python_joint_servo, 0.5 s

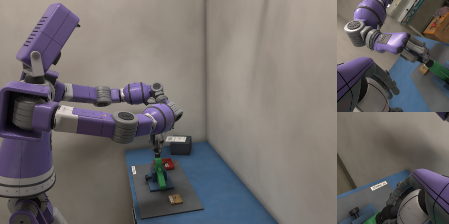R joints 85 12 -79 56 108 -76 -77, 491 36 178, 1 0 -100, -42 91 0, 22, tips 15 28 125, 24 66 125, 6 65 125, -10 40 66. L joints 76 31 -51 49 112 -78 -99, 588 153 235, 28 -32 -90, 18 94 -28, 23, tips 15 -28 124, 23 -66 126, 7 -66 125, -10 -40 66. Torso joints 525. Base. Camera 209 -1286 771, 24 93 -29, 96 -26 -4
right.servo_j([1.476, 0.203, -1.381, 0.972, 1.891, -1.334, -1.344])
right.gripper.move(0.022)
right.move_thumb(0.015, 0.028, 0.125)
right.move_index(0.024, 0.066, 0.125)
right.move_middle(0.006, 0.065, 0.125)
right.move_ring(-0.010, 0.040, 0.066)
left.servo_j([1.333, 0.547, -0.890, 0.860, 1.955, -1.363, -1.729])
left.gripper.move(0.023)
left.move_thumb(0.015, -0.028, 0.124)
left.move_index(0.023, -0.066, 0.126)
left.move_middle(0.007, -0.066, 0.125)
left.move_ring(-0.010, -0.040, 0.066)
torso.move(0.525)
base.move(0.000, 0.000, 0.000)

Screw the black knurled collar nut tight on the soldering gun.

right.servo_j([1.498, 0.461, -1.543, 1.556, 1.319, -0.835, 0.032])
right.gripper.move(0.004)
right.move_thumb(0.019, 0.053, 0.115)
right.move_index(0.022, 0.053, 0.121)
right.move_middle(0.005, 0.053, 0.120)
right.move_ring(-0.010, 0.040, 0.061)
left.servo_j([1.333, 0.545, -0.891, 0.855, 1.955, -1.365, -1.732])
left.move_thumb(0.015, -0.027, 0.124)
left.move_index(0.023, -0.065, 0.126)
left.move_ring(-0.010, -0.040, 0.065)
